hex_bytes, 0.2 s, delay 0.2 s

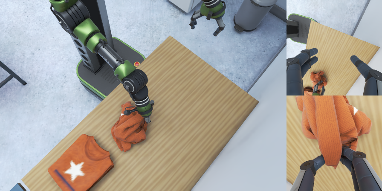R 10 1013 280, 3 100 -3, -42 4 91, 0, tips 0 -10 146, 12 7 146, -12 6 147. L 264 798 598, 0 100 0, 89 0 -46, 80, tips 0 49 146, 12 -48 147, -12 -48 147. Base. Camera 1102, 0 94 35, 100 -1 0

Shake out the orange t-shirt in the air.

7D47E36AB8577CA802FFF8008008008008008008008008008008008008008008005D9800800800800800800800800800800800800
